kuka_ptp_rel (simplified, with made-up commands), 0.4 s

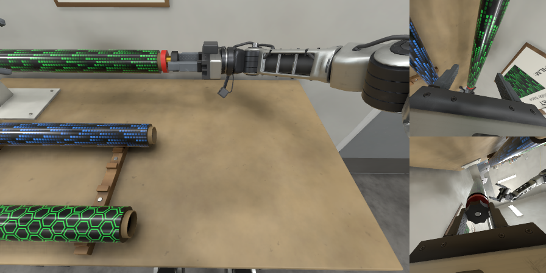R joints 86 15 -111 56 26 53 72, 565 80 150, 1 100 -1, -99 1 12, 48. L joints 114 91 -99 98 -63 59 -99, 480 413 227, 65 -44 -61, 68 -2 74, 84. Torso joints 322. Base. Head 0 51. Camera 116 0 389, 63 0 -78, 0 -100 0

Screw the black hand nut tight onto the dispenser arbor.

R: PTP_REL {A1 -0.01, A2 0.04, A3 0.05, A4 0.08, A5 0.00, A6 -0.01, A7 -0.14}
R: GRIP(78.7)
L: PTP_REL {A1 0.02, A2 0.05, A3 0.03, A4 0.06, A5 -0.02, A6 0.02, A7 0.02}
